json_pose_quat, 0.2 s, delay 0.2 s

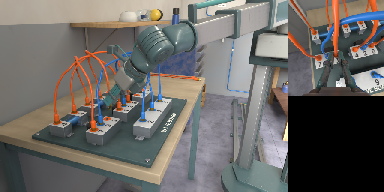R 751 -404 120, 4 -66 -75, -100 -6 0, 12. Base. Camera 1192 42 355, -76 -55 -34, -59 81 0
{"arm": {"position": [0.751, -0.404, 0.120], "rotation": [0.244, 0.681, -0.641, 0.257], "gripper": 0.012}, "base": [0.000, 0.000, 0.000]}

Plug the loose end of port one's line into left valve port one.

{"arm": {"position": [0.752, -0.418, 0.096], "rotation": [0.244, 0.679, -0.642, 0.258], "gripper": 0.000}}
